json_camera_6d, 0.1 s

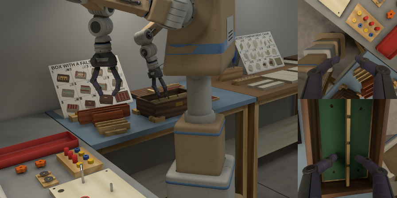R 67 -23 1784, 29 93 24, 51 6 -86, 40, tips 0 -32 148, 0 25 147. L -151 -25 1261, 6 96 27, -95 -2 31, 34, tips 0 26 146, 0 -25 147. Base. Camera 1381, -7 -96 -27
{"right": {"position": [0.067, -0.023, 1.784], "rotation": [0.810, -0.370, 0.455, 0.510, 0.061, -0.858], "gripper": 0.040, "thumb": [0.000, -0.032, 0.148], "index": [0.000, 0.025, 0.147]}, "left": {"position": [-0.151, -0.025, 1.261], "rotation": [-0.301, 0.273, -0.914, -0.951, -0.022, 0.307], "gripper": 0.034, "thumb": [0.000, 0.026, 0.146], "index": [0.000, -0.025, 0.147]}, "base": [0.000, 0.000, 0.000]}

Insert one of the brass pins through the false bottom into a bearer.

{"right": {"position": [0.061, -0.066, 1.769], "rotation": [0.798, -0.364, 0.480, 0.534, 0.058, -0.844], "gripper": 0.035, "thumb": [0.000, -0.026, 0.147], "index": [0.000, 0.026, 0.147]}, "left": {"position": [-0.151, -0.025, 1.261], "rotation": [-0.301, 0.274, -0.913, -0.951, -0.022, 0.307], "gripper": 0.034, "thumb": [0.000, 0.026, 0.147], "index": [0.000, -0.025, 0.147]}, "base": [0.000, 0.000, 0.000]}
